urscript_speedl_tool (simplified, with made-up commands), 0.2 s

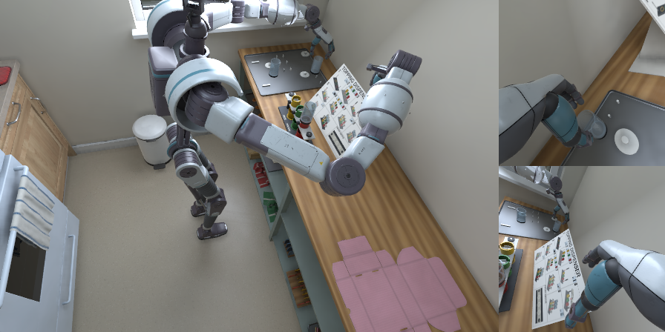R 575 782 927, 1 100 0, 34 0 94, 119, tips 21 -14 152, 30 130 154, 6 130 155. L 504 1027 1548, 0 100 0, -97 0 24, 70, tips 21 -13 153, 30 -103 155, 6 -103 155. Base. Camera 2012, 6 83 56, 100 -7 0

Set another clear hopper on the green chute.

right: speedl(in_tool([0.000, 0.000, 0.000, 0.00, 0.00, 0.00]), a=5)
right: rq_move(0)
right: set_thumb([0.000, 0.000, 0.000])
right: set_index([0.000, 0.000, 0.000])
right: set_middle([0.000, 0.000, 0.000])
left: speedl(in_tool([-0.001, -0.001, 0.025, 0.00, 0.00, 0.00]), a=5)
left: rq_move(105)
left: set_thumb([0.000, 0.000, 0.000])
left: set_index([0.000, 0.000, 0.000])
left: set_middle([0.000, 0.000, 0.000])
set_base([0.000, 0.000, 0.00])
